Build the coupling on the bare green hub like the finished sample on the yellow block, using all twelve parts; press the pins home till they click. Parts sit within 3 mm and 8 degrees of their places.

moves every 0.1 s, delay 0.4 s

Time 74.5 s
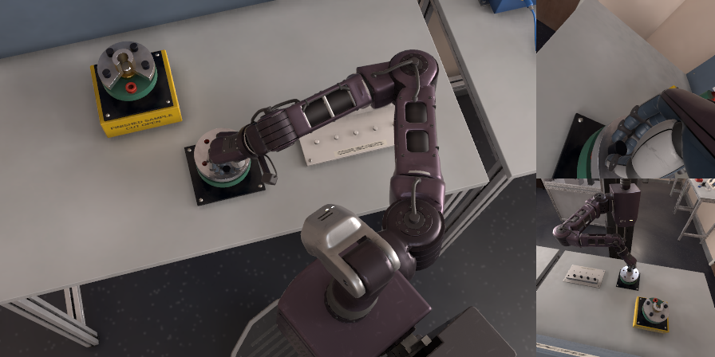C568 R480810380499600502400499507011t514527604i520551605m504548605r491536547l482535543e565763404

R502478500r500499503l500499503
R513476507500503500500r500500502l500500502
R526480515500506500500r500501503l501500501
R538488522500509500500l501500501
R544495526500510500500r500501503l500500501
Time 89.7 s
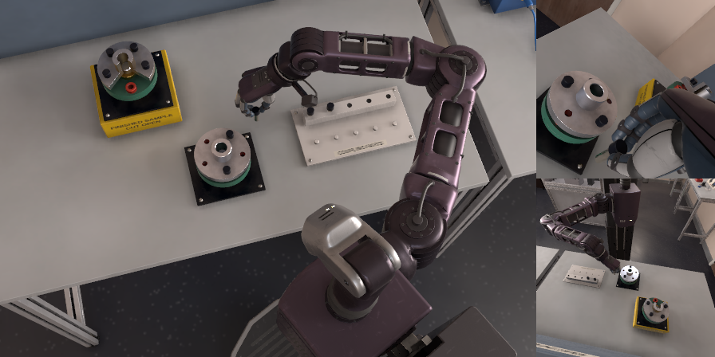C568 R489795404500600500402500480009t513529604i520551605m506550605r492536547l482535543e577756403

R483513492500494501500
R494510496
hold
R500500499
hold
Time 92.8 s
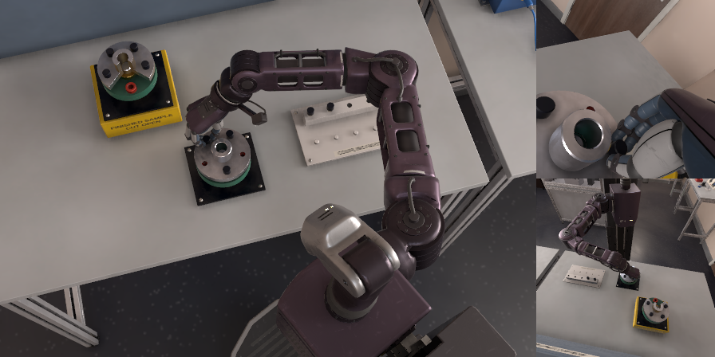C568 R469810397498600498408497460011t513527605i520552605m505550605r492536547l482535543e556764404

R503479500m500501500r500499503l501498503
R517479505501503500500r500500502l500500504e519487501
R533484511501508500500r500501503e535486500
R546492515500511499500l500500503
R550497517500511499500r500500503
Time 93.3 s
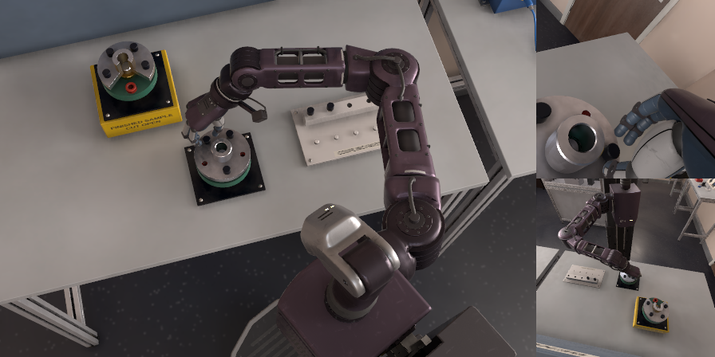C568 R469806397498600498408497460025t513521605i520559605m506558605r492533551l482533545e556763404

R551499518500512499500
R550500517500512499500
R551499517500512499500
R550499518500511499500
R550500518500512499500
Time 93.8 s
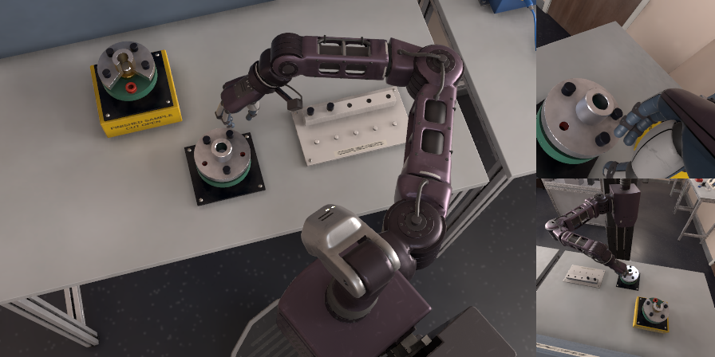C568 R491800405498600499403498477025t513521605i520558605m506558605r492534555l482533550e579758402

R550501518500512499500
R549505518500512499500
R546511517500511499500
R537522513500510499500
R525530509501509499500
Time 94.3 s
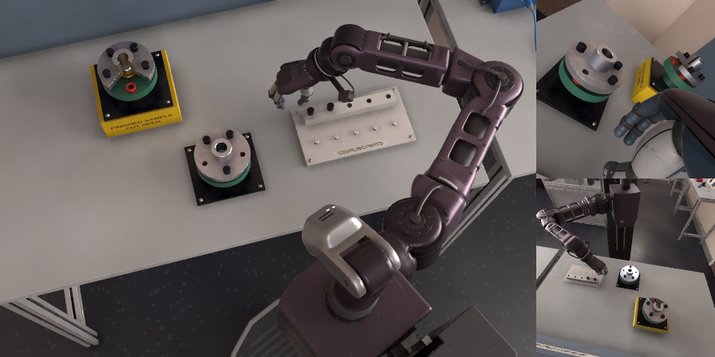C568 R518801415499600499400498498025t513521605i520558605m506558605r492534555l482533550e602755391

R512530505501507499500
R504523501500505499500
R500513499
hold
hold
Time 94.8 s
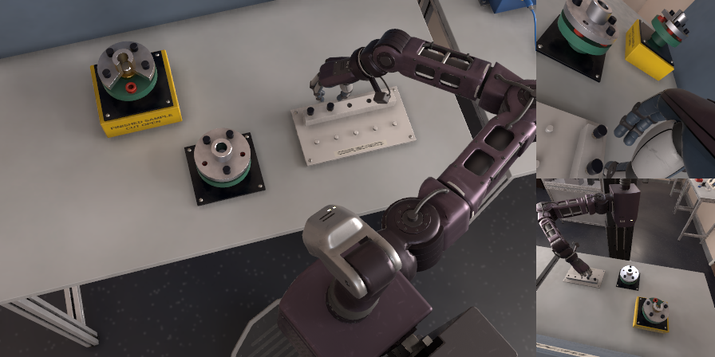C568 R534810421499600500401499514025t513521605i520558605m506558605r492534555l482533550e611754384

hold
hold
hold
R498500500
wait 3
R499506499
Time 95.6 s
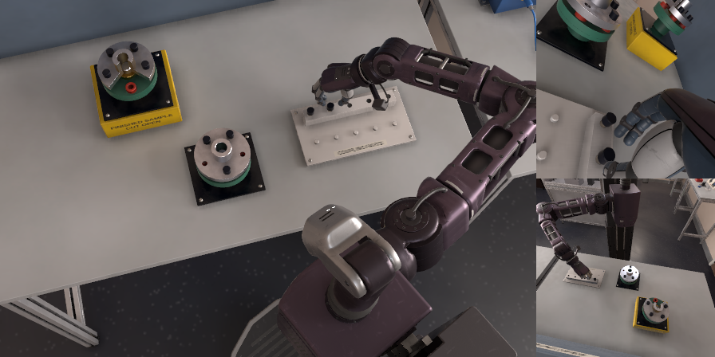C568 R535815421500600500401500517025t513521605i520558605m506558605r492534555l482533550e611755384

R499512499t500505500i500495500m500494500
R500515499m500490500
R500513500t500505500i500495500m500495500
R499508499t500505500i500495500m500495500
R499503499t500504500i500495500
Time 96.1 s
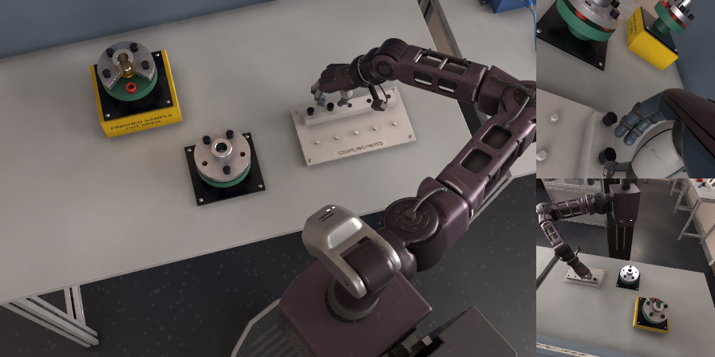C568 R534817421500600500401500517025t513521605i520558605m506558605r492534555l482533550e611755384

Ri500498500m500499500
Rt500505498i499498499m499498499
R499498499t501509497i499497499m499496498r500500498l500500498
R499495499t501512496i499495498m499494497l501500498
R499484499t501511497r500500497
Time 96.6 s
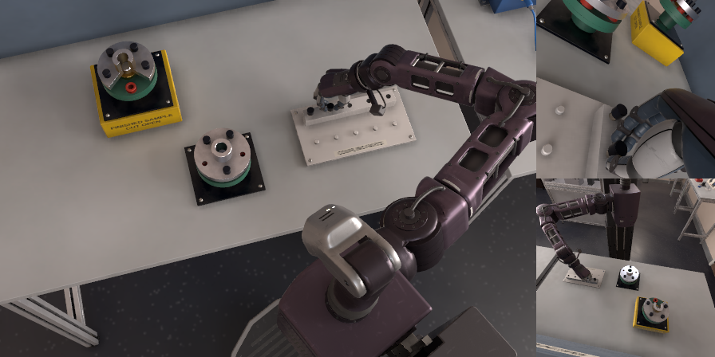C568 R535821421500600500401500517011t513526605i521550606m506550606r492534555l482533550e610757385

R499474499500499500500t501511497i499493498m500494498l501500498
R499464499500493500500r500500498
R498460498500485500500r500500498l500500498
R494459496500481500500r500500498l500500498
R487463492500480500500e490496511
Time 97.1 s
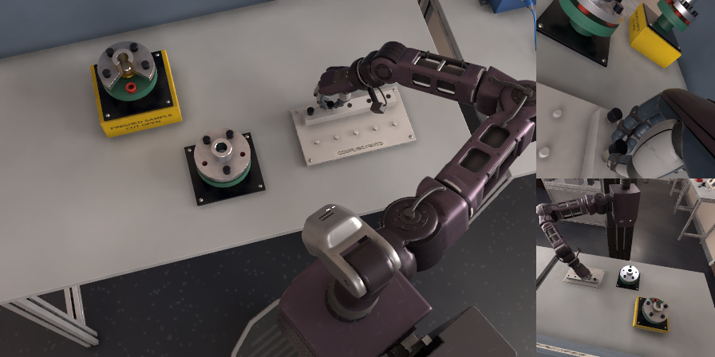C568 R535817421500600500401500517008t513529604i520551605m505549605r492534553l483533548e610756384

R478473485500479500500r500500498l500500498e485498514
R470483480500479500500e480499518
R466493477500479499500
R465497476500480500500r499501499l500501499
R465500475500480500500
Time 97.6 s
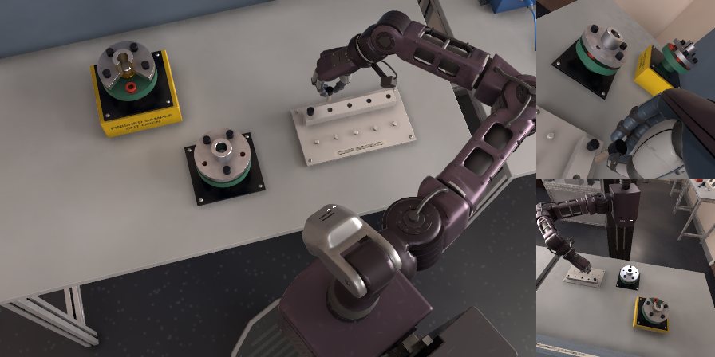C568 R530797418500600500401500486008t513529604i521550606m505548605r492533550l482533545e607753387

R465500475500480500500
R465500475500479500500
R465499476499480500500t500511497r500501499l500501499
R465499476499480500500
R465500475500480500500e458499513
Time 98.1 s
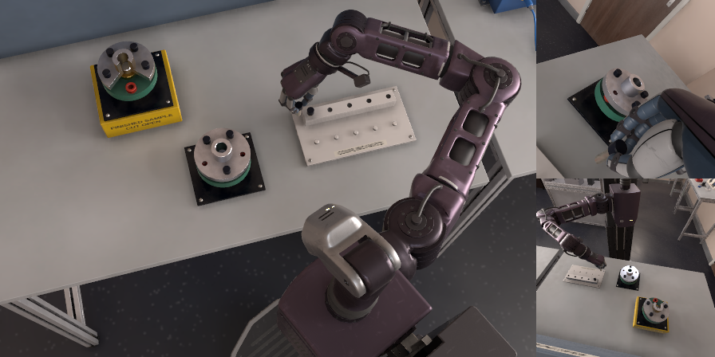C568 R514795407500600501411500454008t513529604i521550606m505548605r491534548l482534543e596755395

R465501475500480500500e457493511
R466501476500481501500e459491508
R475507483500485501500t500510497m500496498r500501499e467493505
R486514489500489501500t500509497
R495511495
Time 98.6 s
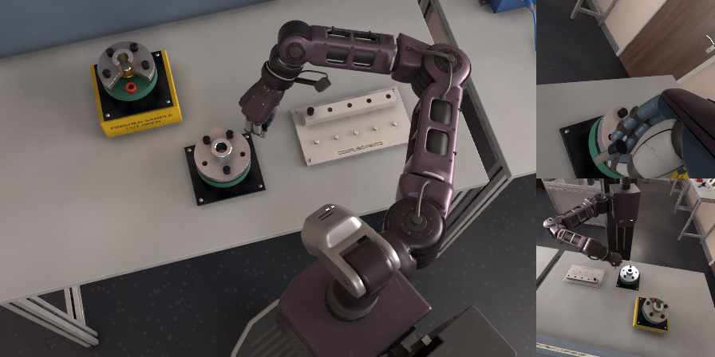C568 R495796394500600500436500423008t513529605i521550606m505548605r491535547l482535543e572755404

hold
R500500499501500500500
Rt501510496
R500499498t501511496i498493497
hold
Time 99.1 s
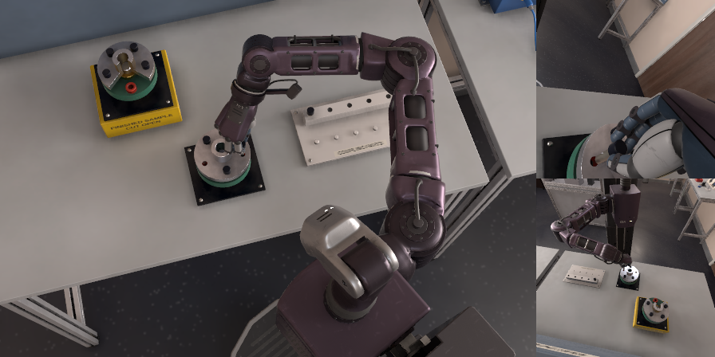C568 R487800389500600499450499414008t512528605i521550606m505548605r492536547l482535542e562755405

R499501499499500499500
R499504500497500499500
R499506500
R500508499
R500511498
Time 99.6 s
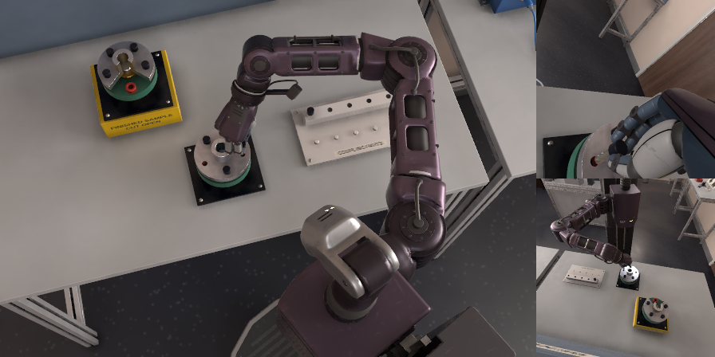C568 R487800389500600500450500413008t512528604i520550605m505548605r492536547l482535542e562755405

R500515498
R499516499
R499516499
R500510499
hold
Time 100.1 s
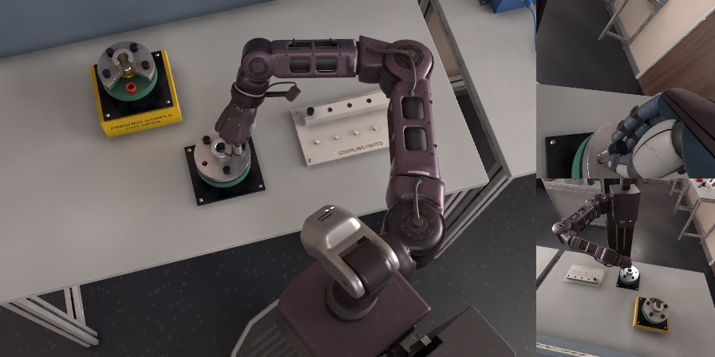C568 R487804389501600497450498413008t512528604i520550605m505548605r492536547l482535542e561757405

hold
hold
hold
hold
R500499498
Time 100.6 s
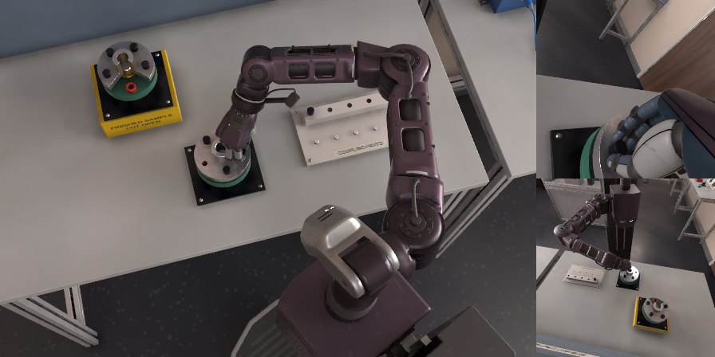C568 R487810389501600497450498413008t512528604i520550605m505548605r492536547l482535542e561760405

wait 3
R500499499t501505499i499496499m500498499
Rt499500500i500499500m500499500
R500498499t500498500i500502500m500502500
Rt500496500i500504500m500504500
R500497498t500493500i500508500m500510500r500500501l500500501
R500495498m500509500r500498505l500499502
R500486499t500497500i500504500m500506500r500499504l500498505
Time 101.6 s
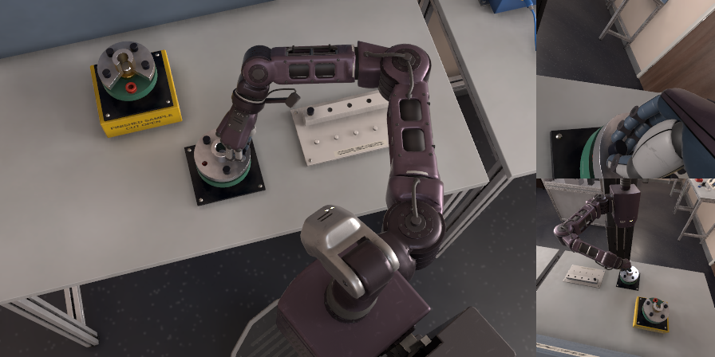C568 R487810389501600497450498413010t512527604i520550605m505548605r492536547l482535542e561760405

R501478500500501500500r500498504l500499503
R508478505500507500500r500499504
R515485511500514499500r500500504l501500501e526488498
R521492515500518499500m500499500
R521497516501519500500r500500502l500500501
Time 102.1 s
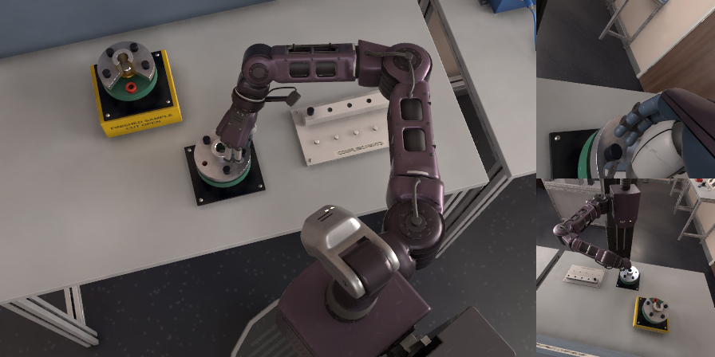C568 R487807389501600497450498413025t512520604i520558605m505558605r492534550l482534545e561759405

R521499516501520500500l500500501
R521500516501520500500l500500501
R522500516500519500500l500500501
R522500516500519500500l500500501
R522499516500519500500l500500501
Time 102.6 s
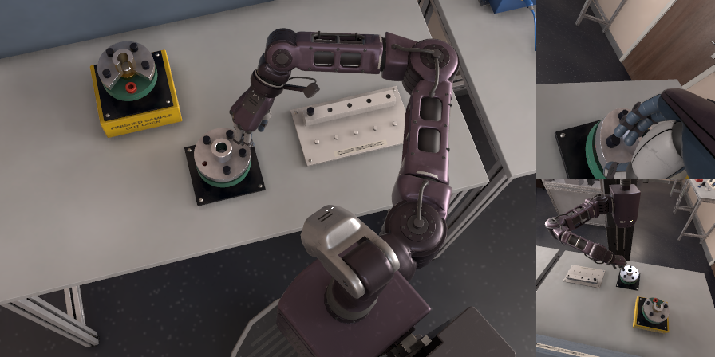C568 R496800396500600498429499430025t512521604i520558605m505558605r492534555l482533547e577755403

R521499516501519499500
R521500516501520499500l501500501
R521501516501520500500
R521503516501519500500
R521505516500519500500
